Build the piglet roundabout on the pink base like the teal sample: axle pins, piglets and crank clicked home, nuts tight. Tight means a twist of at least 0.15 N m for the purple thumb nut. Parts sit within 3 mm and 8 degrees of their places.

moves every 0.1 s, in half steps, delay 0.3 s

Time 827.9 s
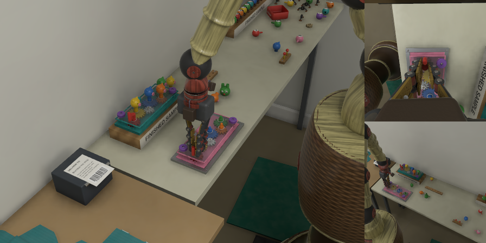C538 R502717497499600499413500550014e559556499

hold
R504506502500500500510
R504502502500500500508
hold
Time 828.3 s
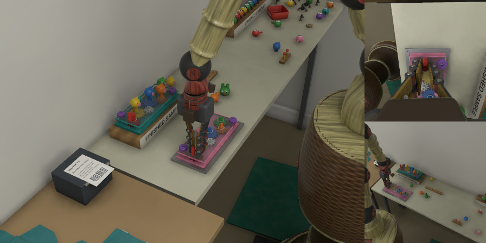C538 R502718497499600499413500550014e558556499

hold
R505500504
hold
hold
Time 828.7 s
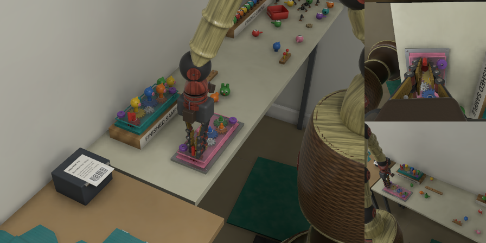C538 R502718497499600500413500550022e558556499

hold
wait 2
R501486502
R502472503
R504470514
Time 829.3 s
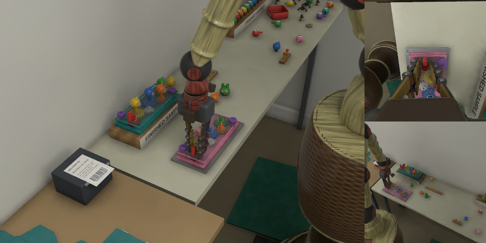C538 R502718497499600500413499550022e559556499

R507482522499500498500
R506494520
hold
hold
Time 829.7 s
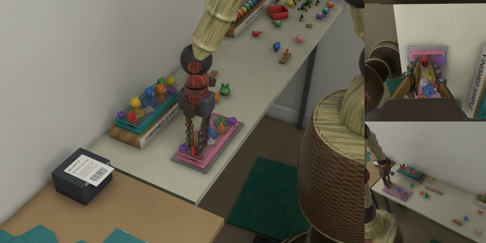C538 R503713499499600500413500550022e563553500

R503500501500500500478
hold
hold
hold
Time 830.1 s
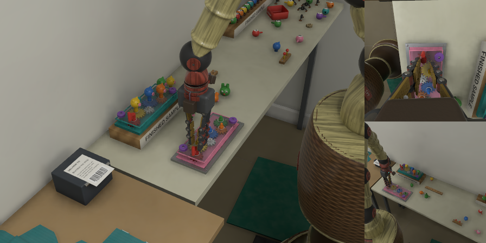C538 R503713500500600500413500550022e563553500

hold
hold
hold
hold
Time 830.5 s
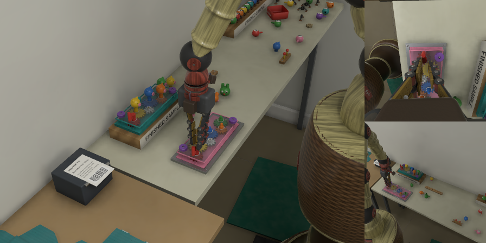C538 R503712500500600500413500550006e563553500

R502502503
R502506503
R501512502
R501514502
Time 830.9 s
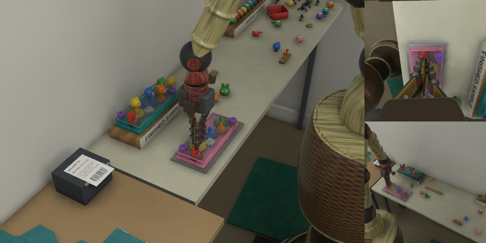C538 R503712500500600500413500550000e563553500

R504516502
R504518502
R504524502
hold
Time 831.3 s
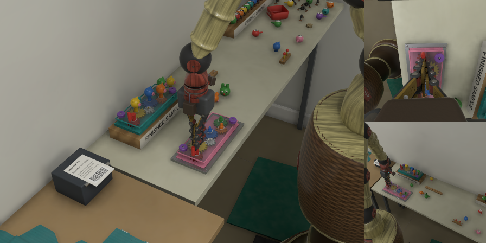C538 R503714500500600500413500550000e561554500

hold
R504508502
R504494507
R507478522505500497500
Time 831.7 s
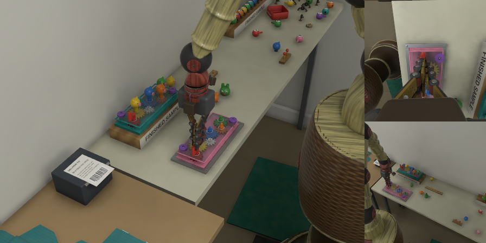C538 R503714500500600499413500550000e561554501

R515466545507502496540
R522468577511504495540
R525478603514506493540
R525490618518506488540
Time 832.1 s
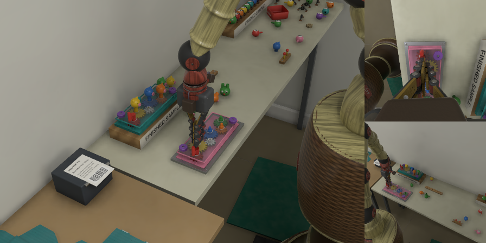C538 R503710504502600502413501550000e564552501

R525496620520506487540
R526502619520506487536
R526504619519506490500
R528508618518506488500
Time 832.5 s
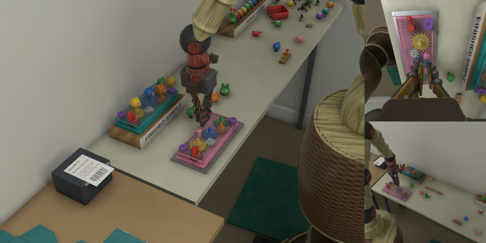C538 R508707525509599513416501554017e566552508

R528512618520506487500
R525516618520506487500
R524518612518506488500
R522522591515504490500
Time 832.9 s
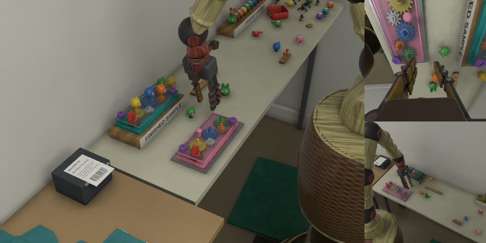C538 R514708549518596524418501557044e563556517

R517524565512502492500
R510516534
hold
hold
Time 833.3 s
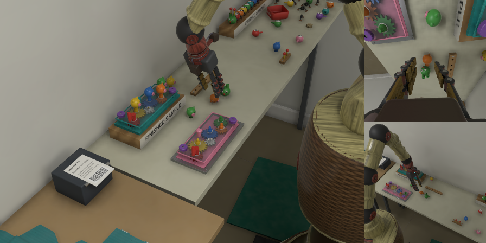C538 R518712567525591532420501560044e559562525

R501502502501500502500
hold
hold
hold
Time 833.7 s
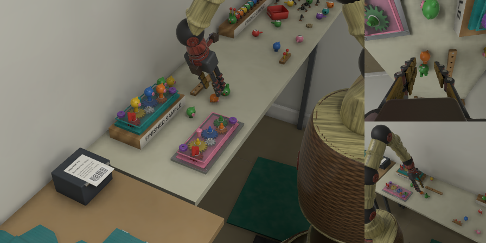C538 R518712568526591533420500560044e558562526

hold
R501514502495504503500
R501526502492506506500
R502538503493504504500
R502540503
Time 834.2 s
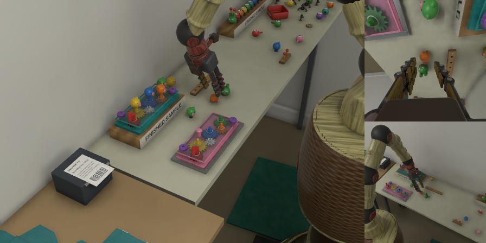C538 R518713568525591532421500561044e558563526

R503538501498500501500
R503532501
R504520502
hold
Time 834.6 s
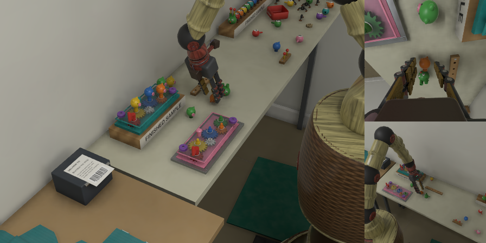C538 R517720568524593529422501563044e555567529

hold
R502500503500500500478
R502502503
hold
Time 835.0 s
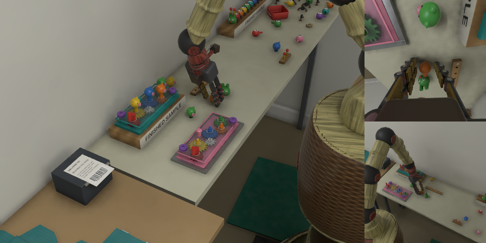C538 R518723568524593529422500562044e554568530

hold
hold
hold
hold
hold
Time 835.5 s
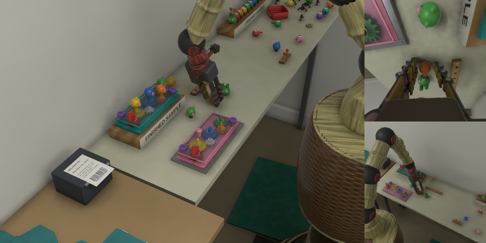C538 R518723568524593529422501562033e554568530

hold
R502502503500500500490
hold
hold
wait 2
